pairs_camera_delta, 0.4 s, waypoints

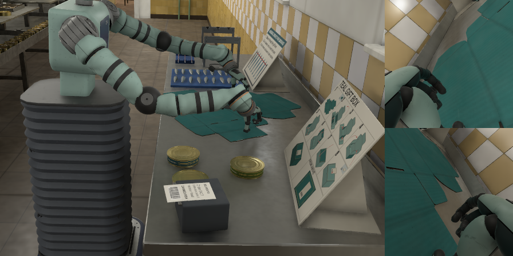R 218 0 1543, 12 84 54, 65 -47 60, 30, tips 13 10 91, 13 68 91, 5 36 62. L 212 -150 1896, 13 97 23, -67 -9 73, 29, tips 12 -11 91, 13 -69 92, 5 -36 62. Base. Camera 610, 3 -92 -39

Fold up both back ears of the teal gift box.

R: position x=-3 y=-18 z=+10 grip=+13 thumb thumb_x=+0 thumb_y=-9 thumb_z=+9 index index_x=+0 index_y=+10 index_z=+11 middle middle_x=+0 middle_y=+0 middle_z=+0 | L: position x=+18 y=-1 z=-26 rotation rx=+0.0 ry=+0.0 rz=+0.0 grip=+13 thumb thumb_x=+0 thumb_y=+9 thumb_z=+9 index index_x=+0 index_y=-8 index_z=+10 middle middle_x=+0 middle_y=+0 middle_z=+0 | base forward=+0 left=+0 turn_left=+0.0
